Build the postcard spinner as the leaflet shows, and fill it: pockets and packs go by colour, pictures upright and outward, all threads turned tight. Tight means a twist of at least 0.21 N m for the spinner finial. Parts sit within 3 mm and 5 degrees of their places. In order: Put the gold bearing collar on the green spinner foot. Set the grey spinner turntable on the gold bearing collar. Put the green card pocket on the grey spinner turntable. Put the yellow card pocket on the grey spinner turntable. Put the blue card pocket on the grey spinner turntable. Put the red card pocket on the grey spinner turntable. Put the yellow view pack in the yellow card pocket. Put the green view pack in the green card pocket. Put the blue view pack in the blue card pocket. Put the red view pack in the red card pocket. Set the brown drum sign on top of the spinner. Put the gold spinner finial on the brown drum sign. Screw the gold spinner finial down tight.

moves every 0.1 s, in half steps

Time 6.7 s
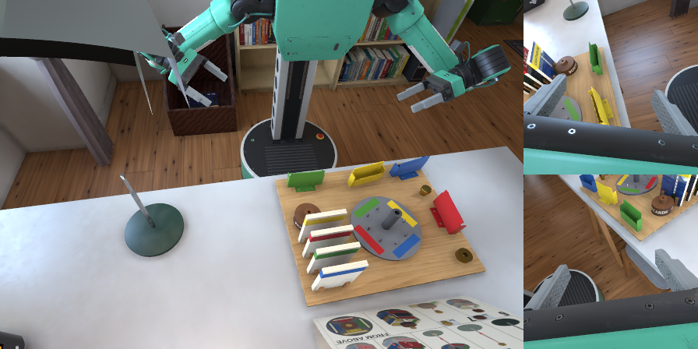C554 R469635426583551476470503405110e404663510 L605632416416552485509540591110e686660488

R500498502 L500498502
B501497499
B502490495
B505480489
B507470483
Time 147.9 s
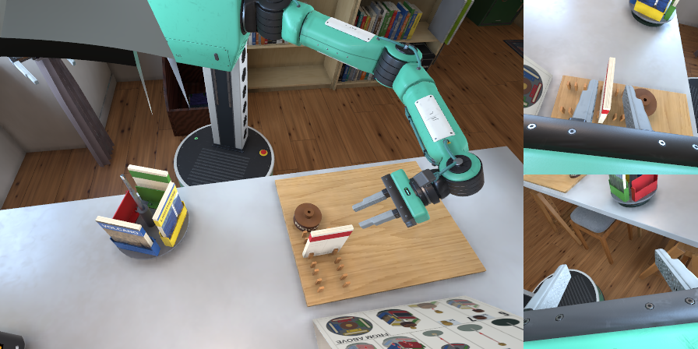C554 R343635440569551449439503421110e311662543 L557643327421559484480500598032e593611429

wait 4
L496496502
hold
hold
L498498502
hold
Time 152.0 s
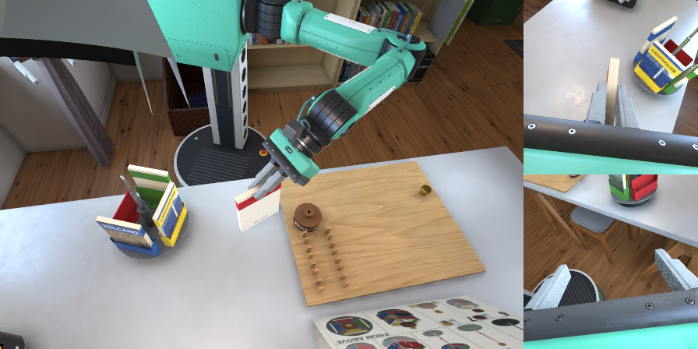C554 R343635440569551449439503421110e311662543 L495622330435562455443499582012e590602424

L393444513502472500500
L393446513500472498500
L395444513500474498500
L393444513502474500500e423452435
L395444515502472500500e411444437
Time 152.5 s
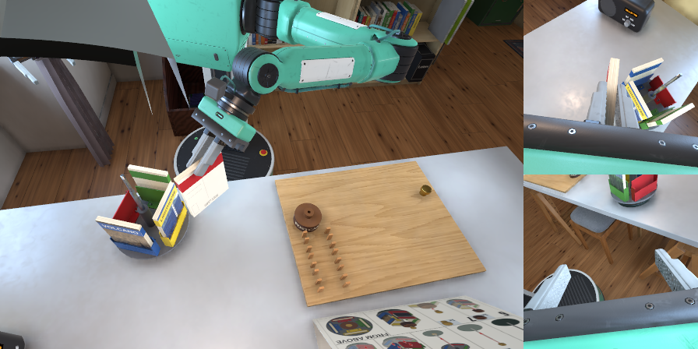C554 R343635440569551449439503421110e311662543 L466608332448563442425499566012e574592408

L393444515500472498500e400442438
L395444515500474498500e390442443
L395444515502474500500e381440450
L395446515502472500500e376440459
L395450517500472498500e369444468
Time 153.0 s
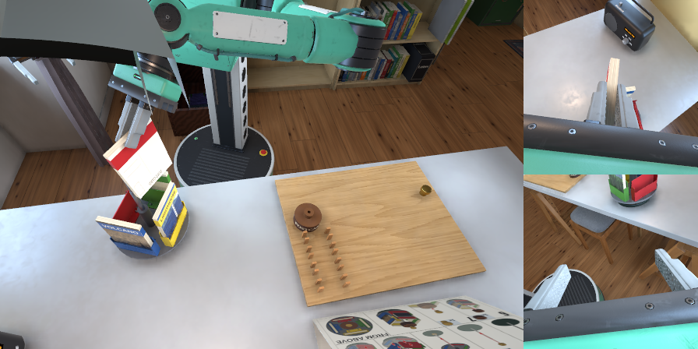C554 R343635440569551449439503421110e311662543 L438594336465565433411499546012e546576394

L391466518500472498500e362452475
L391494518502474500500e363466483
L405536516502476500500
L425574513500480500500
L443598509500484500500
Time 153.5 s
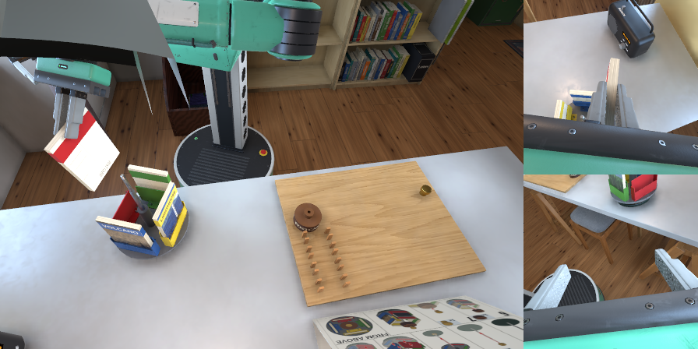C554 R343635441569551449439503421110e311662543 L411598339482566427403500524012e513570389

L453606508500488500500
L465608508500492500500
L475600509500494500500
L487576506
L496546502e483522496
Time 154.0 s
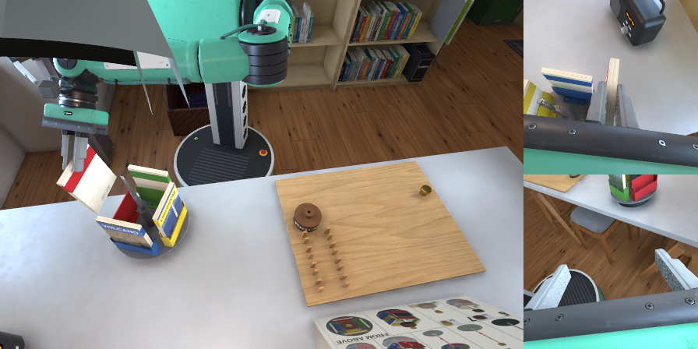C554 R343635440569551449439503421110e311662543 L401625340488567426401500516012e501582385

L502520502e494506499
L502504504
hold
hold
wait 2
L504496501
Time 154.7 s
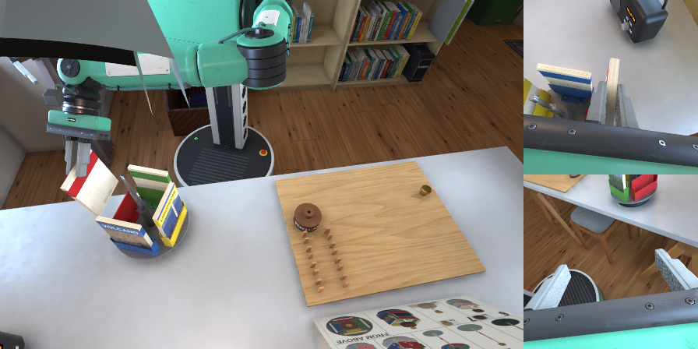C554 R343635440569551449439503421110e311662543 L401628340488567426401500517012e501583385

L506496501
hold
hold
hold
L513508504500498502500
L521520507
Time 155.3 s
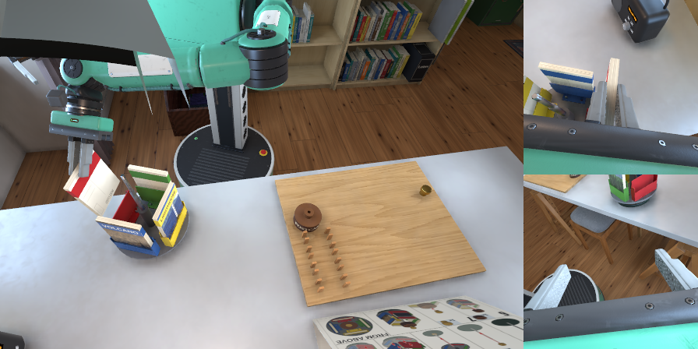C554 R343635441569551449439503421110e311662543 L403629341488567426401500516012e502583385

L519530504500500502500
L510532499
L502532498
L502532498
L505526495
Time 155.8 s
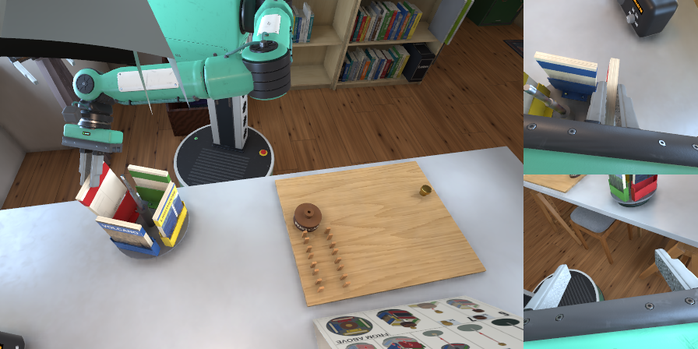C554 R343635440569551449439503421110e311662543 L404638340488567427401499516012e503588384

L509520493
L510520499496500502500
L507522509492500503500
L504530518488500501500
L502534520488500501500
